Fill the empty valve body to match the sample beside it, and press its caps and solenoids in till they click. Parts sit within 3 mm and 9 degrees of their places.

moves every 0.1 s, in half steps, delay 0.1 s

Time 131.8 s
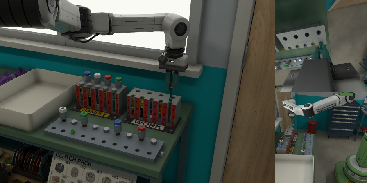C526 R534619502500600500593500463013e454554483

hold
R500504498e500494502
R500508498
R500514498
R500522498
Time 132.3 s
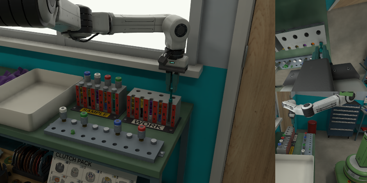C526 R534620502500600500593500463013e454553483

R500532500
R500540500
R500542500
R500538500
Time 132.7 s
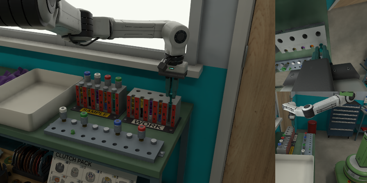C526 R534628502500600500593500463013e455558481

R498524500
hold
R500500500
hold
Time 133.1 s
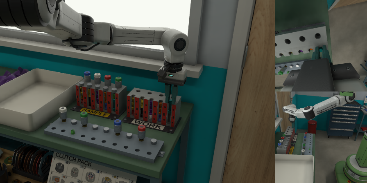C526 R534632502500600500593500463013e456560480

hold
R500498500500500500510
R500498500500500500506
hold
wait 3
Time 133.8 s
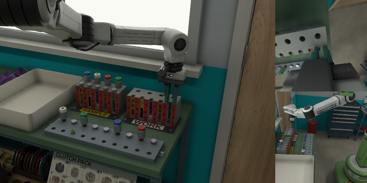C526 R534632502500600500593500463019e456560480

R494490499500500500507
R485472496
R462470489e455488508
R429488481e422500502
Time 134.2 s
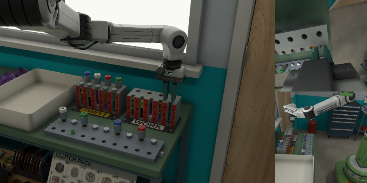C526 R532628501500600500593500463019e454559481

R402506477e398512494
R393514472e391516484
R391514472e392514476
R389512473e393512470
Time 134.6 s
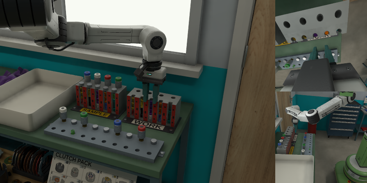C526 R509630496500600500593500463026e429561478

R389512473e394508464
R391512470e398504459
R391512472e401500453
R391512472e402496449
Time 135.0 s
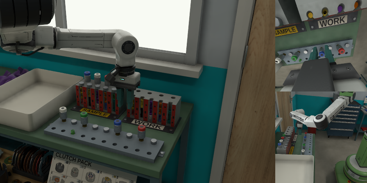C526 R489632491500600500593500463026e412562472

R391512472e406492444
R391512472e409490438
R392512474e412484433
R392514474
